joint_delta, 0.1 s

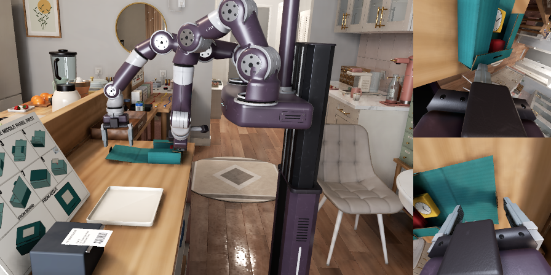R joints -1 83 -13 71 0 42 -90, 563 -176 53, -6 0 -100, 100 2 -6, 94. L joints -31 29 76 72 121 44 -88, 298 -111 64, 3 -71 -70, 0 -70 71, 0. Torso joints 901. Base. Camera 216 1204 498, -1 -96 -28, -100 0 4

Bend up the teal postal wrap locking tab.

R500501499497500502500500 L497509497494501493504500 B500500500
